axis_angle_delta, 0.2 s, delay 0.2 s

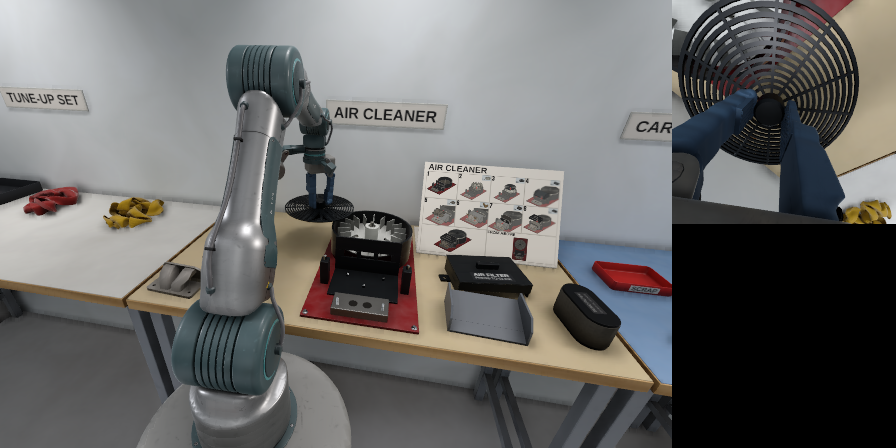R 563 -249 154, 0 1 -100, -15 99 1, 34. Base. Camera -322 -41 536, 85 -27 -45, -29 -96 2

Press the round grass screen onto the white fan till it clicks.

position: -5.5 -8.8 0.0; rotation: -0.03 0.04 -1.00 10.2; gripper: 0.0
base: 0.0 0.0 0.0
